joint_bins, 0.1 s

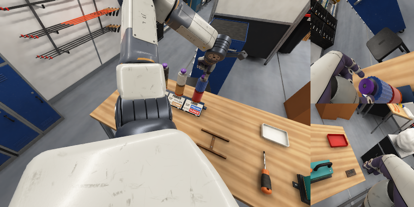R joints 99 32 -66 92 -113 98 -127, 610 -134 455, 0 0 -100, 100 0 0, 96, tips 15 -12 123, 21 106 124, 4 106 125, -13 107 122, -28 104 102. L joints -6 118 -17 113 -113 60 -76, 436 562 241, 0 0 -100, -40 -92 0, 25, tips 16 -20 124, 15 -74 126, 6 -45 63, -10 -42 57, -22 -41 51. Torso joints 821. Base. Head 79 49. Camera 65 76 649, 13 64 -76, 98 -20 0

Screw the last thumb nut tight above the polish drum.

128 128 128 128 128 128 128 255 128 128 128 128 128 128 128 128 128 128 128 128 128 128 128 134 132 128 128 135 130 123 154 128 127 128 128 128 128 128 127 130 128 128 128 129 129 131 128 128 128 128 128 128
